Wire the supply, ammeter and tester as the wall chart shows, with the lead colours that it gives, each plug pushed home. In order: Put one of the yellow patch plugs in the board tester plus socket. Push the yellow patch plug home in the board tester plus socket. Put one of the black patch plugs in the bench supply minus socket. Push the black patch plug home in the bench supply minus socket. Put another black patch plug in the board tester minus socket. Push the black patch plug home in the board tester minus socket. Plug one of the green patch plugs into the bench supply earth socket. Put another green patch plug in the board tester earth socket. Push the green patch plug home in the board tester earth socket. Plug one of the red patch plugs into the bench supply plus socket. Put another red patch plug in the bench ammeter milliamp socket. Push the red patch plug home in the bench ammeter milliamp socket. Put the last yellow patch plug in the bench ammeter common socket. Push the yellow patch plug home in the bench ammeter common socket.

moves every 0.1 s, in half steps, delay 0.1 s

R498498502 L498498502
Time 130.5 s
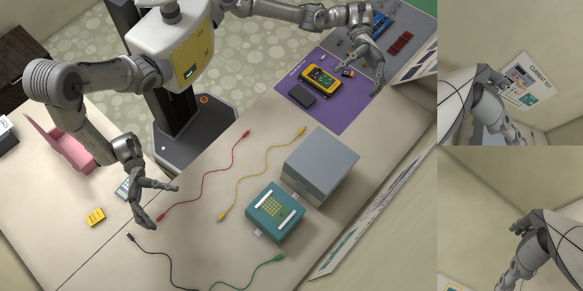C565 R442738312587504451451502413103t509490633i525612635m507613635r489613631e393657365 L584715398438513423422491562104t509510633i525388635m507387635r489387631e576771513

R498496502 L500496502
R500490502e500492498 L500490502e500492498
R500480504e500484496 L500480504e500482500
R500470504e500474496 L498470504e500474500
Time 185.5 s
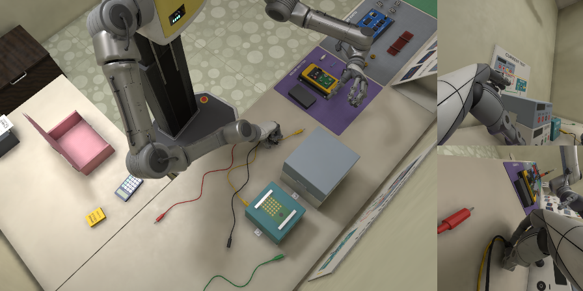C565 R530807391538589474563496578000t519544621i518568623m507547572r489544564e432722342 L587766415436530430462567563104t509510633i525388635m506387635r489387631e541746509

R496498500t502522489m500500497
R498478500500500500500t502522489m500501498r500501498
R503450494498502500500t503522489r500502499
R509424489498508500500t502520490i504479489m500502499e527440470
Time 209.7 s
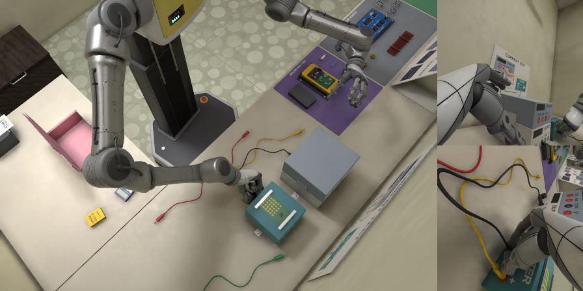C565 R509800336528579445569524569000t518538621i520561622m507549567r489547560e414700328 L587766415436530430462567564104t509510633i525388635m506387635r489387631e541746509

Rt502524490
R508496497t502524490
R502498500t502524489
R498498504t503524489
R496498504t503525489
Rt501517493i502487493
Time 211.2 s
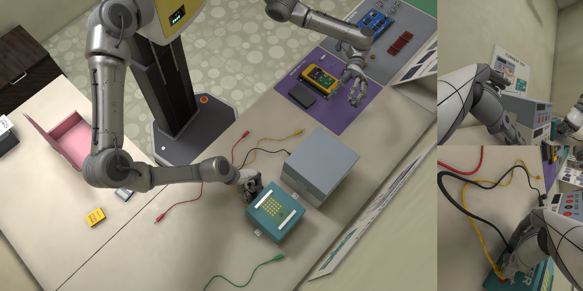C565 R508801337528578445568524569009t517532622i519568623m507548570r489545562e413700328 L587766415436530430462567564104t509510633i525388635m506387635r489387631e541747509

R498492502m500500507r500499506
R495476506m500500506r500498505
R491462511m499499504
R480458520i500499500
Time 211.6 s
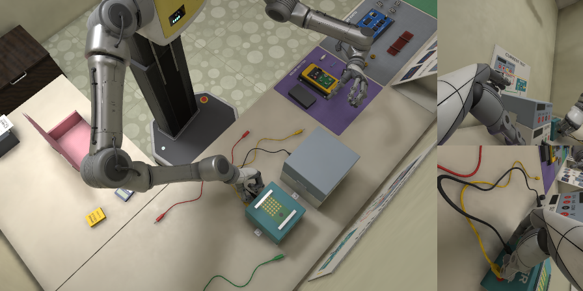C565 R508798337528578445568524569011t516531623i518570624m507547579r489543570e412698328 L587766414436530430462567564104t509510633i525388635m506387635r489387631e541747509

R473464526m500500501r500500501
R482478518
R493492507
hold
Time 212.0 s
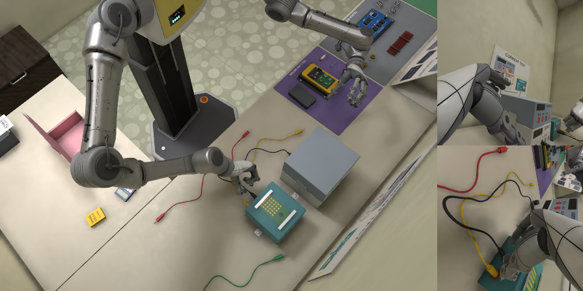C565 R504792341528578444568524569010t516531623i518570624m507547580r489543571e409693326 L587766415436530430462567564104t509510633i525388635m506387635r489387631e541746509

R500500502
hold
hold
R484488497506514503500e500484496
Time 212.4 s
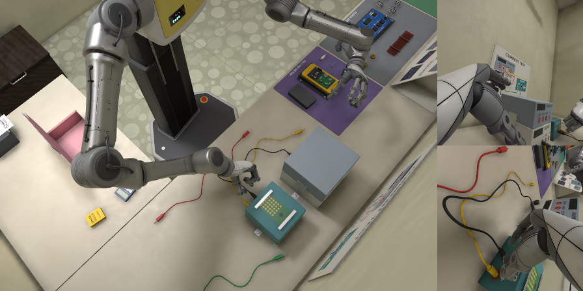C565 R504792341528578445568524569010t516531623i518570624m507547580r489543571e409693327 L587766414436530430462567564104t509510633i525388635m506387635r489387631e541746509

R465474487516534505500e489466493
R454466478519546508500e476462494
R452468471521550508500e470464495
R459474464522550506500e474464496
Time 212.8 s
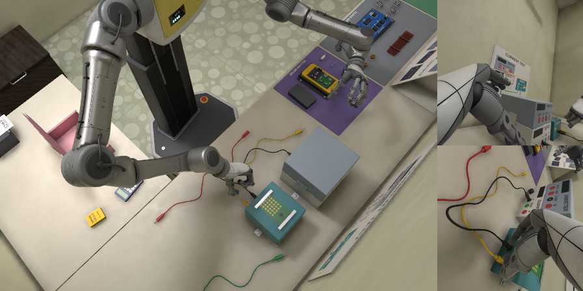C565 R496788338512585448582521553010t516531623i518570624m507547580r489543571e406688326 L587766415436530430462567564104t509510633i525388635m506387635r489387631e541746509

R466480455524548502500
R471486447524548500500
R473492441524548500500
R478494438522550498500
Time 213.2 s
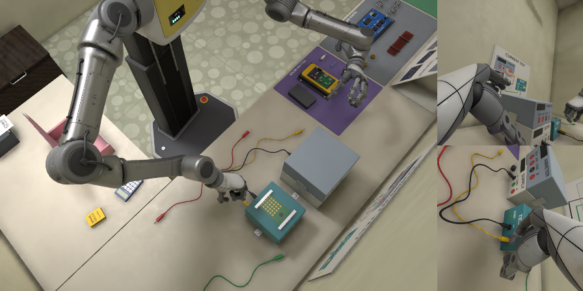C565 R489784328495593463596515524010t516531623i518570624m507547580r489543571e399682325 L587766415436530430462567564104t509510633i525388635m506387635r489387631e541746509

R484496436522550496500
R494500437523548494500
R504502438521548490500
R514504441519548488500
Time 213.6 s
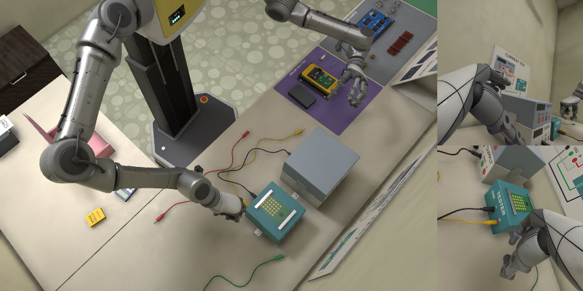C565 R486785315488598484599511492010t516531623i518570624m507547580r489543572e396680326 L587766415436530430462567564104t509510633i525388635m506387635r489387631e541746509

R521504444517548486500
R531506447518548484500
R539508449516548481500
R543510452514548479500
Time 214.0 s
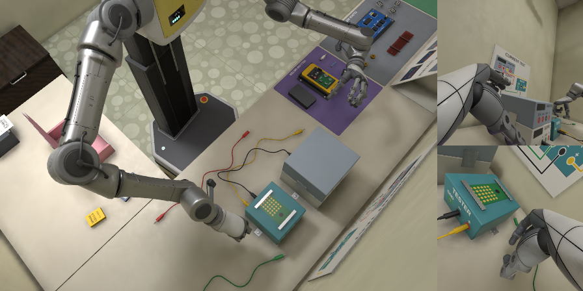C565 R492787304496600501591505459010t516531623i518570624m507547580r489543572e397685326 L587766414436530430462567564104t509510633i525388635m506387635r489387631e541746509

R544510454514548479500
R547510452514546479500e529560513
R549510452514548477500e533562515
R548512454512548477500e534566519
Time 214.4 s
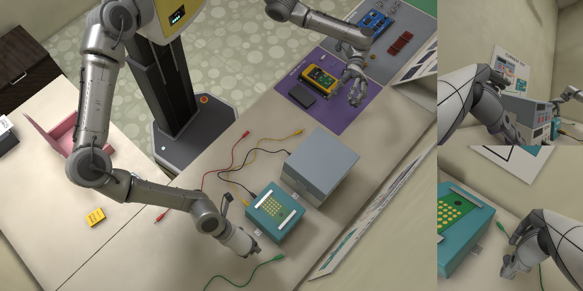C565 R502789294512599512572499431010t516531623i518570624m507547580r489543572e401696328 L587766414436530430462567564104t509510633i525388635m506387635r489387631e541746509

R546512454512548479500
R542512458512546481500
R540510464512542481500
R531506473507530487500
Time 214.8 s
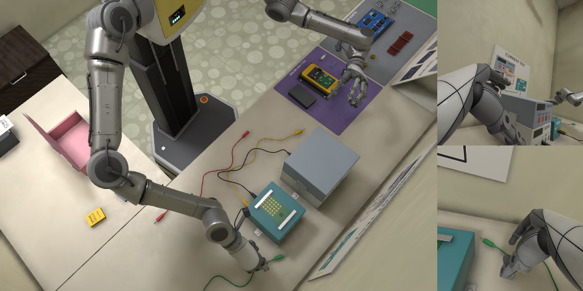C565 R512792284531594515545500411010t516531623i518570624m507547580r489543572e409708332 L587766414436530430462567564104t509510633i525388635m506387635r489387631e541746509

R520502484503518492500
R509498495500510496500
R502500502
hold
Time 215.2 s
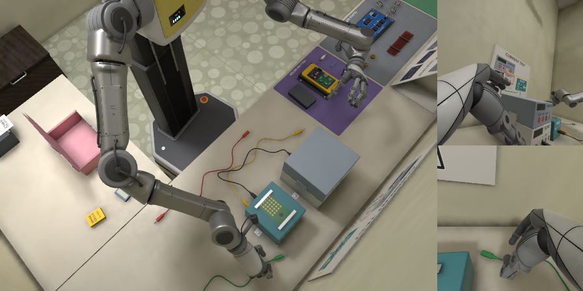C565 R516792281538591515534501406010t516531623i518570624m507547580r489543572e413714334 L587766414436530430462567564104t509510633i525388635m506387635r489387631e541746509

hold
R523518510498498500500
R544538518
R554548523
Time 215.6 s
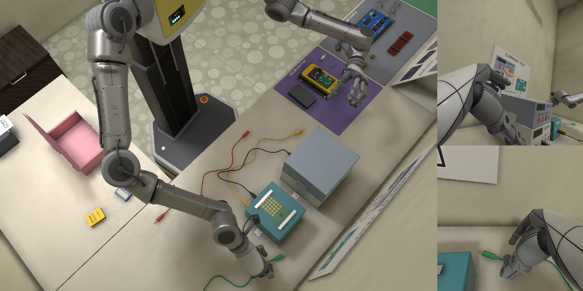C565 R519795282538591514535500406010t516531623i518570624m507547580r489543572e415715335 L587766415436530430462567564104t509510633i525388635m506387635r489387631e541746509

R544544518498500500500
R527536513
R509528507
R500522504
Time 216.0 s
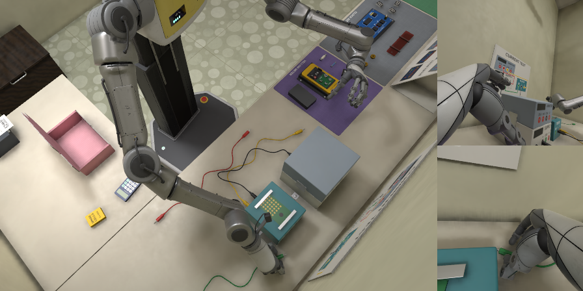C565 R527804284538591514535500406010t516531623i518570624m507547580r489543572e426723341 L587766414436530430462567564104t509510633i525388635m506387635r489387631e541746509

R498520504
R500514504
hold
hold
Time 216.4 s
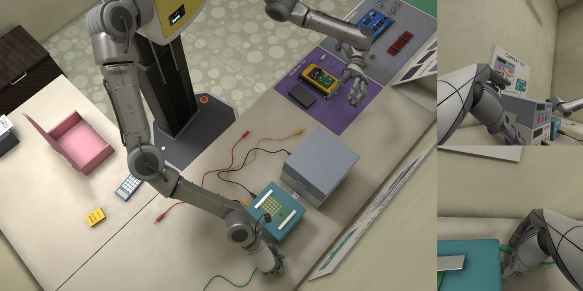C565 R527807284538591514535499406010t517532622i518569623m507547580r489543572e429725343 L587766415436530430462567563104t509510633i525388635m506387635r489387631e541746509

Rt500503500i500497500
Rt501504500i500496500
Ri500496501
Rt500503501i500496501
R498504504t500503501i500496501
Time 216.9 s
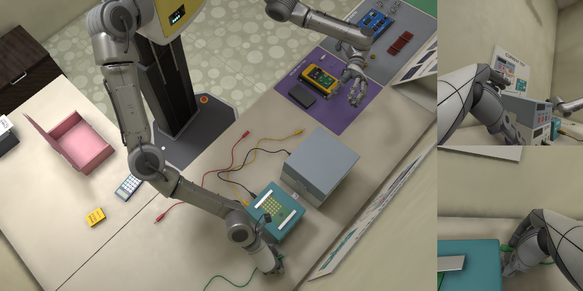C565 R527807284538591514535499406004t517535621i519566623m507547580r489543572e429725343 L587766415436530430462567564104t509510633i525388635m506387635r489387631e541746509

Rt500503501i500496501
Rt500499500i499500500
Rt501508497i502492496m500500498r500500498
Rt501517493i503484491m500500496r500500497
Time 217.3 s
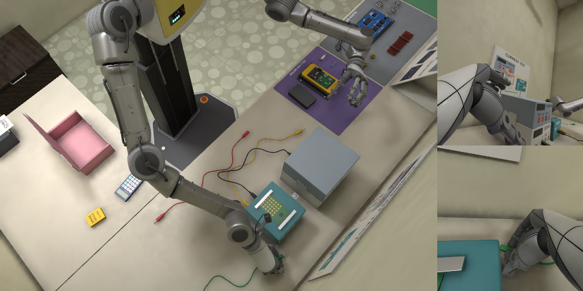C565 R527807284538591513535499406001t517537622i519563624m507547580r489543572e429725343 L587766415436530430462567564104t509510633i525388635m506387635r489387631e541746509

Rt502523490i504479487r500500497
Rt502522491m500500497r500500497
Rt502522491i504480488m500500497r500500497
Rt502521491m500500497r500500497
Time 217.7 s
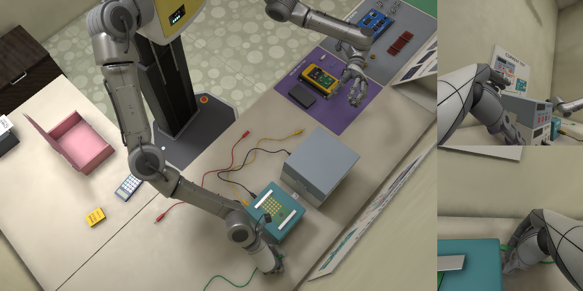C565 R527808284538591514535499406000t518539620i520561622m507547576r489543568e429726343 L587766415436530430462567564104t509510633i525388635m506387635r489387631e541746509

Rt502521492m500500497r500501497
Rt502521492m500500497r500501497
Rt502521491m500500497r500501497
Rt502521491m500500497r500501497
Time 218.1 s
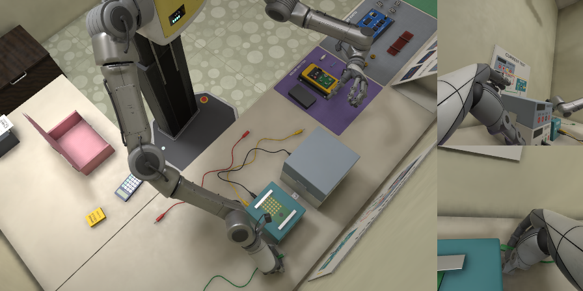C565 R527808284538591514535500406000t518540621i520561622m507547572r489544564e429726343 L587766415436530430462567564104t509510633i525388635m506387635r489387631e541746509

R498490502t502521491m500501497
R498466498t502521491r500501499
R490440481500506500500t502519492i503481489r500502499e483464472
R474424455504518500500t501515494i502485492m500501499e481448464
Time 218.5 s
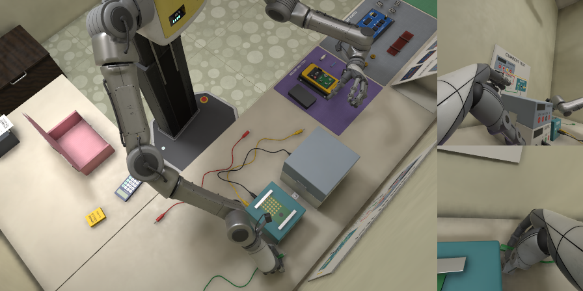C565 R527805284538592514535500406000t518540621i520561622m507548568r489545561e428724342 L587766414436530430462567564104t509510633i525388635m506387635r489387631e541746509

R449432461506526501500t501513496i502487494r500501499
R424456501508528501500t501516494i503484492
R407480546510528501500t502518493i504482490
R407492572510528501500t502520491i504480488e403502505
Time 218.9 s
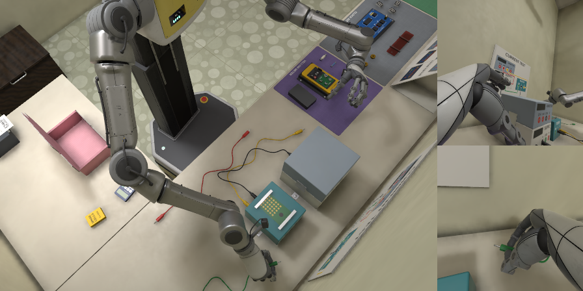C565 R518793278540591510519503402000t518539621i520562623m507549567r489547560e417717336 L587766414436530430462567564104t509510633i525388635m506387635r489387631e541746509

R412498584508528501500t502522490i504479487e411504512
R413500588508528501500t503522490i505478487e416506518
R413502588510528499500t503522490e420508523
R413502588510526499500t502522491e425506525
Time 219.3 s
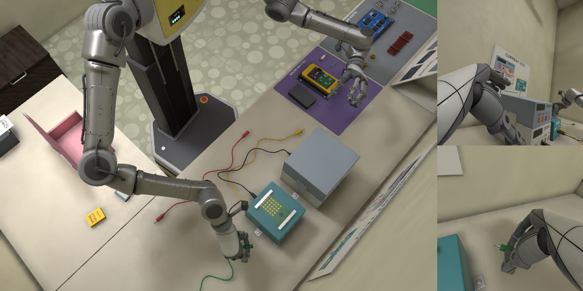C565 R499792294542591507498508400000t518540621i520561623m507549567r489547560e396718339 L587766415436530430462567564104t509510633i525388635m506387635r489387631e541746509

R417502593510526501500t503522491e433508526
R425502597510528501500t503523490e443514529
R452502604510530499500t503523490e469530533
R492504612508530499500t503523490e505552537
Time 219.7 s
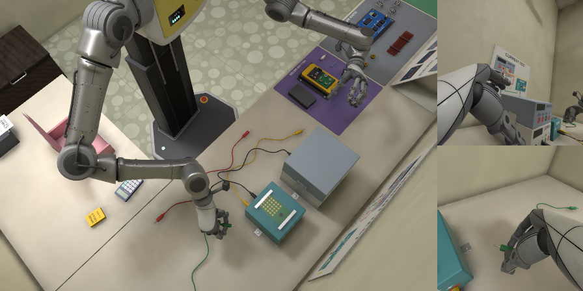C565 R482792312543590504479515403000t518540621i519561623m507549567r489547560e381719344 L587766415436530430462567564104t509510633i525388635m506387635r489387631e541746509

R532506611508526499500t503522490e545572536
R563508604506522499500t503522490e573580537
R577506600506522497500t503522490e591580539
R581504596506520497500t503522490e600574544
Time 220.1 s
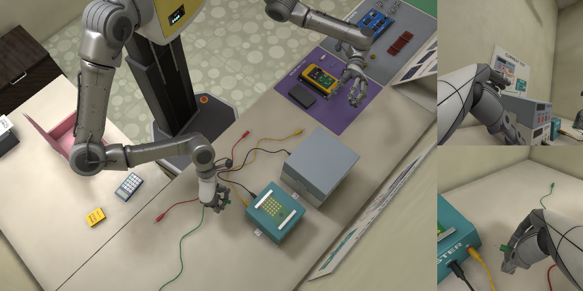C565 R486793333546589500461520410000t518540622i519561623m507549567r489547560e386732352 L587766415436530430462567564104t509510633i525388635m506387635r489387631e541746509

R579504596506520499500t503522490e604568550
R582502594504520498500t503522490e606570570
R582504594504520496500t502520491i504480488e603580602
R580504594504520496500t502522490i505478487e598580630
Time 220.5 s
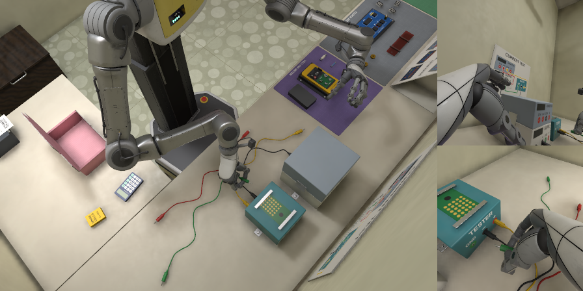C565 R503794352547588497449524418000t518540621i519561623m507549567r489547560e406746363 L587766415436530430462567564104t509510633i525388635m506387635r489387631e541746509

R576504591504520496500t502522490e597566642
R574506587504520496500t502522490e597542628
R573510573504516498500t502522490i505478486
R574516551502514498500t502520491i504480488
